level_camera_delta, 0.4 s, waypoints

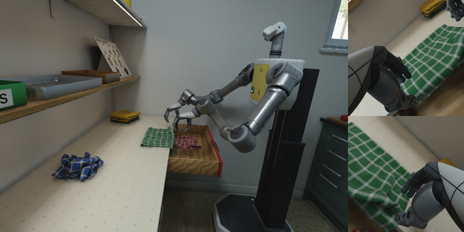R 11 427 1430, -3 100 -1, -99 -3 -14, 42, tips 14 22 134, 25 80 136, 6 80 135, -11 80 131. L 72 410 1176, -17 98 4, 96 18 -21, 35, tips 14 -25 134, 25 -76 136, 7 -76 135, -11 -77 131. Base. Camera 1313, 2 26 97, 100 -7 0

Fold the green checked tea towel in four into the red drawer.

R489557497500500500501t500499500i500500500m500501500 L500500500t500501501r500501500
